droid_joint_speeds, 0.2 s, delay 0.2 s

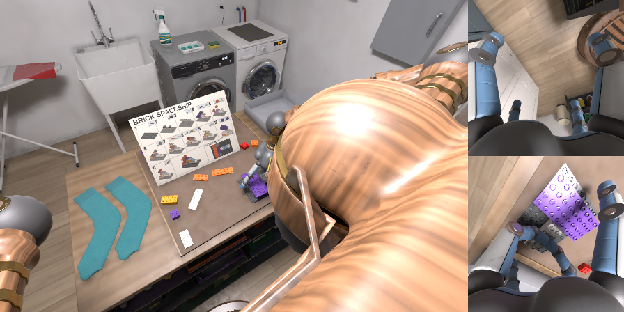R joints 103 99 -127 126 74 -55 46, 333 -577 923, 1 0 -100, 93 -36 1, 0, tips 0 -6 160, 123 0 174, 0 7 160, -124 0 173. L joints -28 76 88 115 -79 -98 4, 554 477 1066, 0 0 -100, 0 -100 0, 195, tips 0 110 179, 110 0 179, 0 -110 179, -110 0 179. Torso joints 426. Base. Head -50 48. Camera 84 -59 1669, 43 -51 -75, -76 -65 0

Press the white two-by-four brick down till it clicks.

[0.03, 0.14, 0.13, 0.08, 0.16, -0.02, -0.18, 1.00, 0.000, -0.042, 0.019, 0.035, 0.000, -0.022, 0.000, 0.045, 0.029, -0.035, 0.000, -0.022, 0.02, 0.00, 0.01, 0.01, 0.01, 0.00, -0.02, 0.00, 0.000, 0.000, 0.000, 0.000, 0.000, 0.000, 0.000, 0.000, 0.000, 0.000, 0.000, 0.000, 0.002, 0.000, 0.000, 0.00, 0.00, 0.00]
